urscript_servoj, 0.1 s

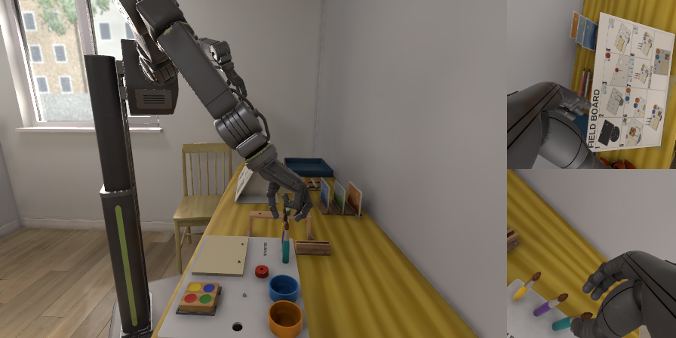R joints 30 110 -89 90 20 3 93, 262 -668 189, -2 -1 -100, 89 -45 -2, 30, tips 13 18 104, 20 61 105, 5 60 105, -8 34 55, -18 33 50. L joints 133 37 -113 128 -84 68 -155, 402 101 440, 6 47 -88, -56 74 36, 81, tips 13 10 103, 18 -89 104, 3 -90 105, -11 -90 102, -24 -88 86. Torso joints 848. Base. Camera 20 -1077 406, 37 89 -25, 92 -38 0
servoj([0.5310, 1.9148, -1.5490, 1.5777, 0.3446, 0.0579, 1.6158]) # right
rq_move(161) # right
set_thumb([0.013, 0.018, 0.104]) # right
set_index([0.020, 0.061, 0.105]) # right
set_middle([0.005, 0.060, 0.105]) # right
set_ring([-0.008, 0.034, 0.055]) # right
set_little([-0.018, 0.033, 0.050]) # right
servoj([2.3158, 0.6457, -1.9721, 2.2304, -1.4613, 1.1870, -2.7069]) # left
rq_move(0) # left
set_thumb([0.013, 0.010, 0.103]) # left
set_index([0.018, -0.089, 0.104]) # left
set_middle([0.003, -0.090, 0.105]) # left
set_ring([-0.011, -0.090, 0.102]) # left
set_little([-0.024, -0.088, 0.086]) # left
set_torso([0.848])
set_base([0.000, 0.000, 0.0000])

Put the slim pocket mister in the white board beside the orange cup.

servoj([0.4200, 1.9844, -1.3792, 1.7934, 0.3857, -0.1259, 1.6692]) # right
rq_move(151) # right
set_thumb([0.013, 0.016, 0.104]) # right
set_index([0.020, 0.062, 0.105]) # right
set_middle([0.005, 0.061, 0.105]) # right
